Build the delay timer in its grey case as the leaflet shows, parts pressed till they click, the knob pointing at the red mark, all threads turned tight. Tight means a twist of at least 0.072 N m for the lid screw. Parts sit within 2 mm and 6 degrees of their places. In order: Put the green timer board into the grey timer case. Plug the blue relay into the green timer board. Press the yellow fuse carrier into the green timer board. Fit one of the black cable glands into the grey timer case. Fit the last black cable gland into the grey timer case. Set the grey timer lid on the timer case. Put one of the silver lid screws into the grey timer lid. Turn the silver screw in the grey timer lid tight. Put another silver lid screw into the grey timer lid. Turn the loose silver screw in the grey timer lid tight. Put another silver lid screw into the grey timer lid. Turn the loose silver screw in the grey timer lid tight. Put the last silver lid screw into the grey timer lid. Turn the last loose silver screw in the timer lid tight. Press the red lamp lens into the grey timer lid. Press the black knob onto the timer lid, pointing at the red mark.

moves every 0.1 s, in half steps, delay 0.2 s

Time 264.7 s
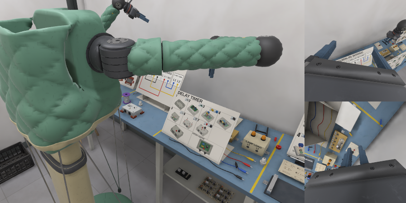C530 R602630561500600500495500600021e603552435 L493547634583550523522509403110e360609635

R566552497501486498500
R559566496500484497500
R549576495500484497500
R542586494500486500500
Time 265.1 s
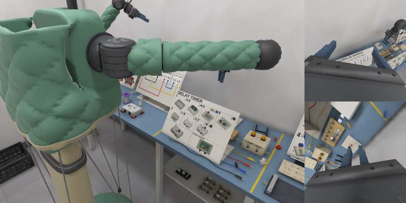C530 R618641560499600500485500599021e603557437 L493548633583550523522509403110e360610635

R537594495500486500500
R530592497501486498500e493546539
R515560498501490498500
R504516498
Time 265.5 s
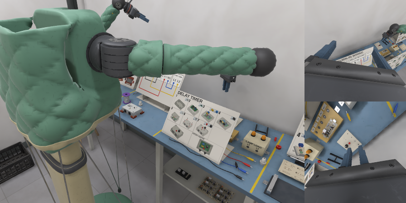C530 R627660559499600499474500596021e602567441 L493548633583550523522509403110e360610635

hold
hold
hold
R498498499
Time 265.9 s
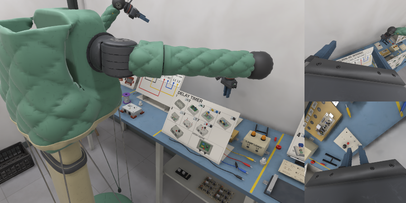C530 R628665559500600500471500596021e602567441 L493548633583550523522509403110e360609635

hold
R497498500
hold
hold
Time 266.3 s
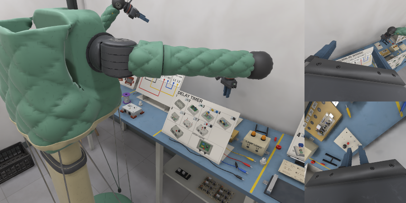C530 R628665559500600500471500596021e602567442 L493548633583550523522509403110e360610635

R498496499
hold
R505520497500496500500
R518562497500490500500
R527592497500488500500
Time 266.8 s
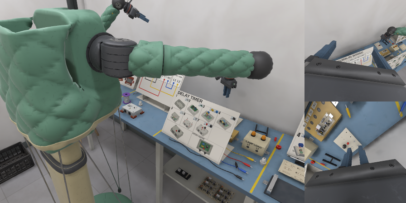C530 R628666560500600500471500596021e602568442 L492547633583550523522509403110e360610635

R525592498500488500500
R521574497501488498500
R514556496501490498500
R510536495
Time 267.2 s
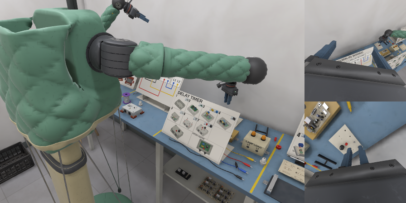C530 R634684560499600500463500593021e600578448 L493548634583550523522509403110e360610635

R508524497501498498500
R504520498
R504516498
R503508500
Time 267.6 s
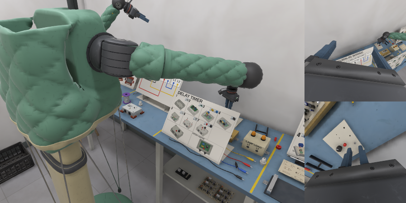C530 R636692559500600500459500591021e599582449 L492547633583550523522509403110e360609635

R500502500
R498498499
hold
hold
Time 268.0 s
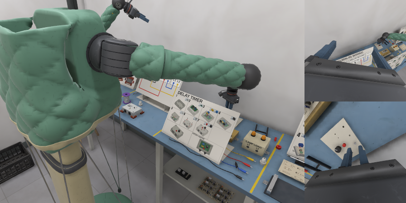C530 R637694559500600500459500591021e598583450 L493548634583550523522509403110e360610635

hold
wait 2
R498510499
R498522499
R497534497
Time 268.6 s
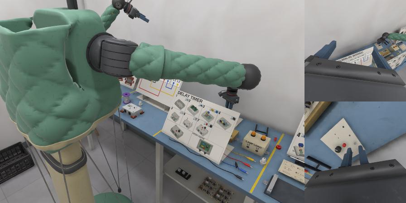C530 R637695559500600500459500591021e598584450 L493548633583550523522509403110e360610635

R497536497498500499500
R498532496
R498526499e487524536
R498520499e488520535
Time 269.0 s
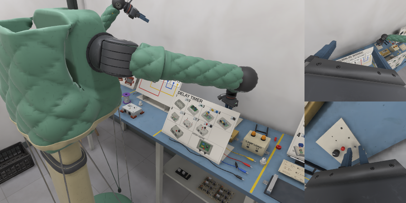C530 R637703559500600500459500591021e597588453 L493548634583550523522509403110e360610635

R498512499
R498506496
hold
hold
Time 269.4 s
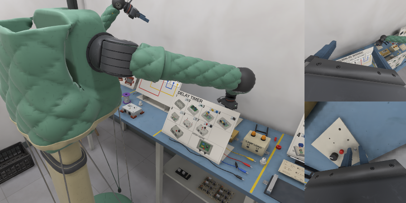C530 R637707559500600500459501591021e596589455 L492548634583550523522509403110e360610635

R500496497500500500479
hold
R498496499
hold
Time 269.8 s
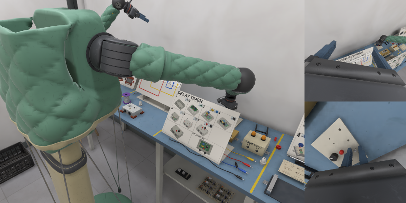C530 R637707559500600500459501591008e596589455 L492548633583550523522509403110e360610635

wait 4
R500494497
hold
hold
hold
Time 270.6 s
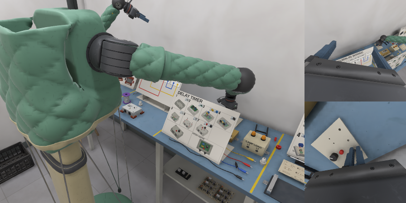C530 R637707559500600500459501591008e596589455 L493548633583550523522509403110e360610635

R498484499
R497468497
R491448498500496500500
R482436500502492501500
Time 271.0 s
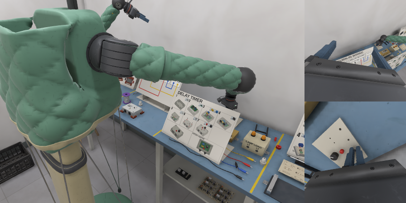C530 R637704559500600500459501591008e597587453 L493548634583550523522509403110e360610635

R470416503500488500500
R462400504499486502500
R457392507499484502500
R456392504499484502500
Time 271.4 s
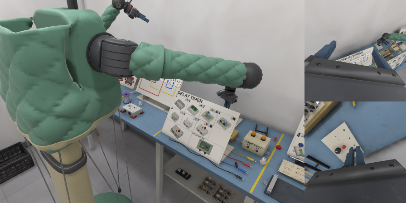C530 R631687560500600500452500588008e600579448 L493547633583550523522509403110e360610635

R454392504500482500500e507452492
R454394504500482500500e506452500
R448404505499484502500
R442414505499484502500
